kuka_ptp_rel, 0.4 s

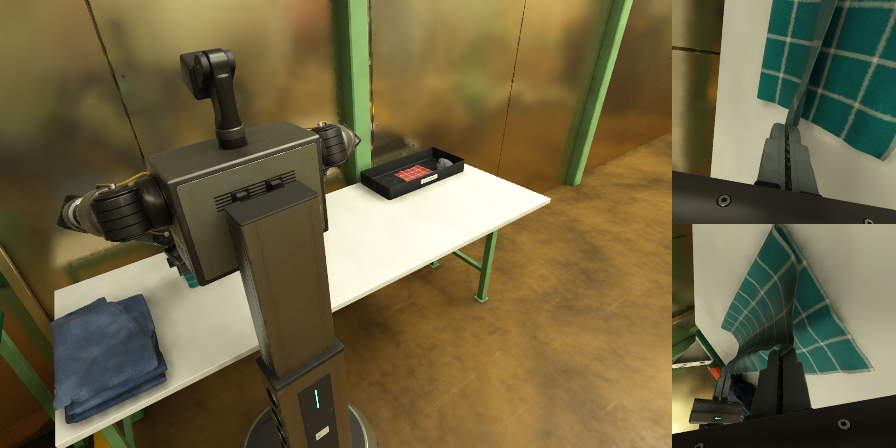R joints 68 44 -123 87 2 12 -18, 525 -199 76, 25 72 -65, -39 -54 -74, 2. L joints 73 18 -127 99 -29 -62 -119, 543 133 73, 68 -4 -73, -73 5 -68, 2. Torso joints 882. Base. Camera -792 282 964, 71 -45 -54, -58 -81 -7

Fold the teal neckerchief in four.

R: PTP_REL {A1 -2.39, A2 -0.27, A3 -1.88, A4 3.15, A5 1.62, A6 -7.32, A7 -7.64}
R: GRIP(0.0)
L: PTP_REL {A1 -1.94, A2 -2.27, A3 -6.96, A4 0.37, A5 8.62, A6 -4.86, A7 -0.79}
L: GRIP(0.0)
